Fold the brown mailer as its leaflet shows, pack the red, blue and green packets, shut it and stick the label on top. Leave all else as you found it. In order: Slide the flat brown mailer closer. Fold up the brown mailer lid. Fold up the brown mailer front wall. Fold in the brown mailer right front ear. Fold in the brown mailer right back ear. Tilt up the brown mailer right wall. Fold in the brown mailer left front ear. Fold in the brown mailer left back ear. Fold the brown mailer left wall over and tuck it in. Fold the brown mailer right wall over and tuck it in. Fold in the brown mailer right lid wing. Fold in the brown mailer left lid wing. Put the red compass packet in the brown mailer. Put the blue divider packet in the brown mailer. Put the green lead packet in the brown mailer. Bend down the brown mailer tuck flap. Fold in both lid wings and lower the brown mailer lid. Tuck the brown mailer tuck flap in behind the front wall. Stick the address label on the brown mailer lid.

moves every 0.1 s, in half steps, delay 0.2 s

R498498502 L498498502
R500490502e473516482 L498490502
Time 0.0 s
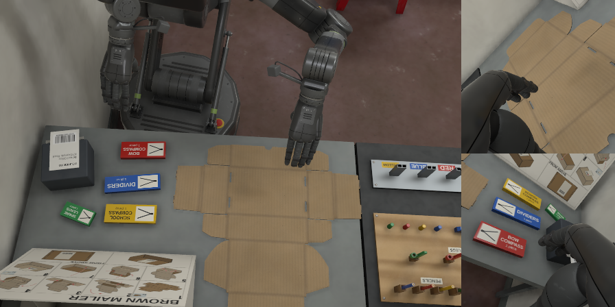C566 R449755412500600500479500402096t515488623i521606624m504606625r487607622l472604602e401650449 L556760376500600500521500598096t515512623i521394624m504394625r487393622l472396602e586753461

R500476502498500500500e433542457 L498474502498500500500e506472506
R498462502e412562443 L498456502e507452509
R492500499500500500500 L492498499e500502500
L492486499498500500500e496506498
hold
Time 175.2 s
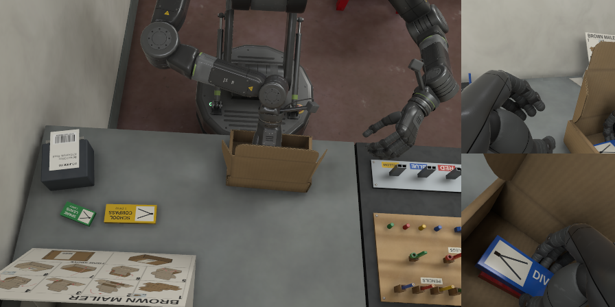C566 R543785373500600500491500400042t516516624i521573626m504573625r488573622l473569609e471731429 L602751373422560484508536593035t515478625i521428625m504428625r488428622l473425609e661761473

R484424525t500495500i500507500m500506500r500507500l500507500
R469430542t500491500i500511500m500510500r500511500l500514500e462464505
R447448560t500494500e441472516
R431466569e424482526
R411480559
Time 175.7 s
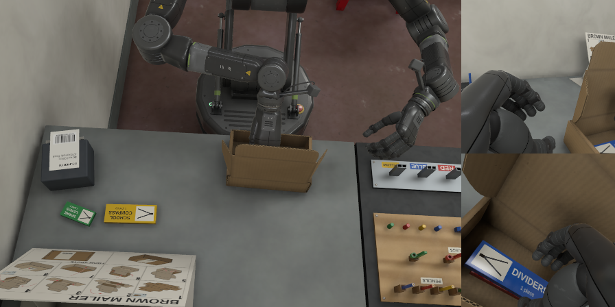C566 R540770378500600500491500400054t515511624i521581626m504580625r488581622l473579609e466724429 L602751373422560484508536593035t515478625i521428625m504428625r488428622l473425609e661761473

R398488542l500502500
R390496526
R387500515e411490567
R390500496500504500500
R392498476500506500500
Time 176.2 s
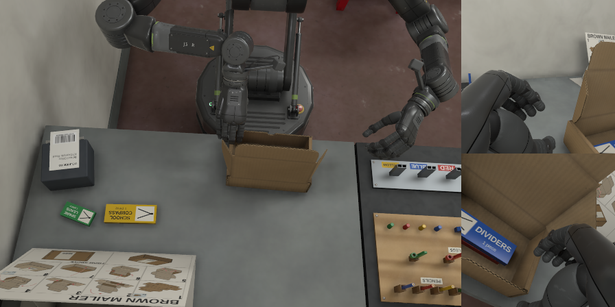C566 R517765390500600500491500400063t515508624i521586626m504585625r488586622l473587609e443722440 L602751373422560484508536593035t515478625i521428625m504428625r488428622l473425609e661761473

R395498462500508500500
R393498454500508500500
R393498454500508500500e469490538
R393498454500510502500e476488530
R397496454500510502500e482490523
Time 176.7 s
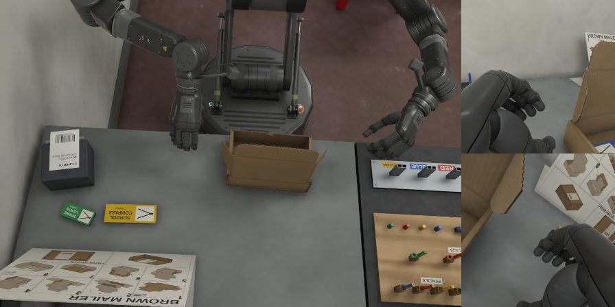C566 R492765385500600500486500401063t515508624i521586626m504585625r488586622l473588609e427720455 L602751373422560484508536593035t515478625i521428625m504428625r488428622l473425609e661761473

R397496452500510500500e489494515
R395496452498510500500e491496513
R395496452498508500500
R395498454498508500500
R395498452498510500500
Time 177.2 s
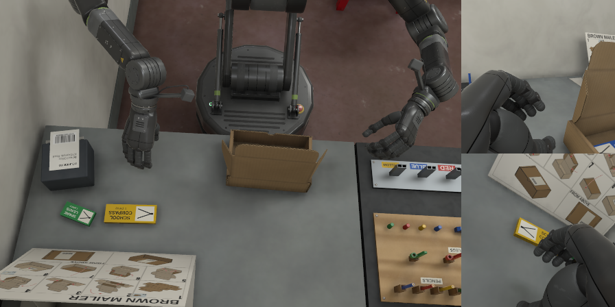C566 R461765370500600500477500403063t515508624i521586626m504585625r488586622l473588609e423717460 L602751373422560484508536593035t515478625i521428625m504428625r488428622l473425609e661761473

R397498454500510502500
R399496454500508502500
R397496452498508500500
R401496454498510500500e529494462
R422496466
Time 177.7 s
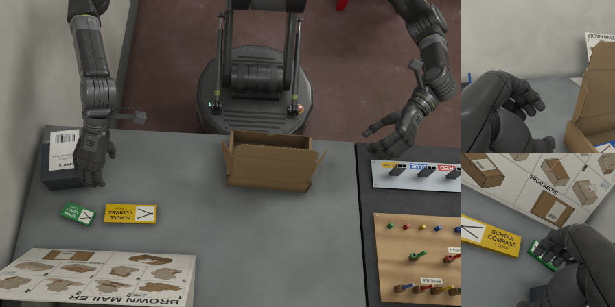C566 R434765357500600501470501405063t515508624i521586626m504585625r488586622l473588609e425718458 L602751373422560484508536593035t515478625i521428625m504428625r488428622l473425609e661761473

R450494478498504502500
R477498490
R492496497500502502500
hold
hold
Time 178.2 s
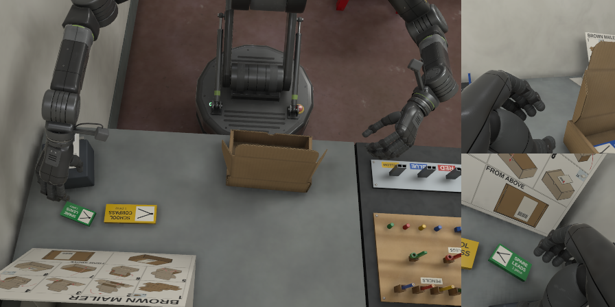C566 R416765349501600500465500406063t515508624i521586626m504585625r488586622l473588609e431717451 L602751373422560484508536593035t515478625i521428625m504428625r488428622l473425609e661761474

hold
hold
R502498500
hold
hold
R502496502
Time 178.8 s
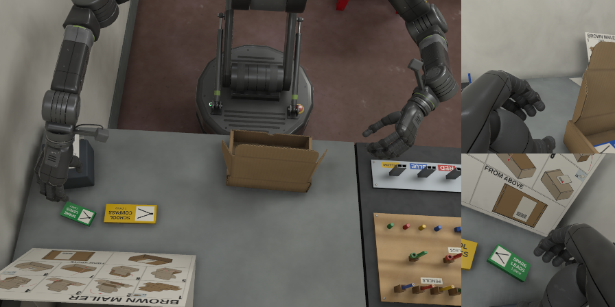C566 R416765349500600500465500406063t515508624i521586626m504585625r488586622l473588609e431717450 L602751373422560484508536593035t515478625i521428625m504428625r488428622l473425609e661761473

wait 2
B504500500
B515500500
B527500500
B532500500
B526500501
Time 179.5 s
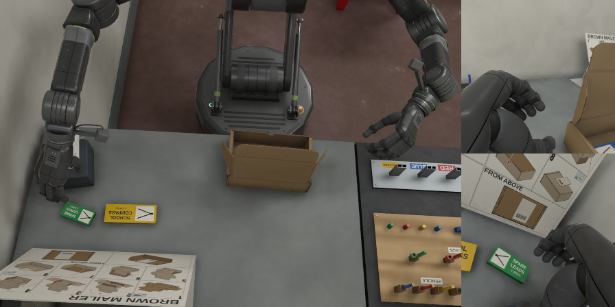C566 R416764347500600500465500406063t515508624i521586626m504585625r488586622l473588609e431717447 L602750372422560483508536593035t515478625i521428625m504428625r488428622l473425609e661761471

hold
hold
hold
hold
hold
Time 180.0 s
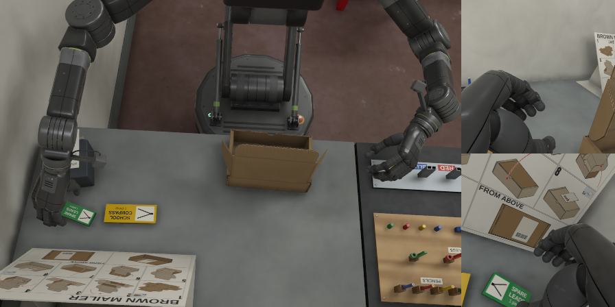C566 R416765335500600501465501406063t515508624i521586626m504585625r488586622l473588609e430717438 L602752360422560484508536593035t515478625i521428625m504428625r488428622l473425609e661761462

hold
hold
hold
hold
hold
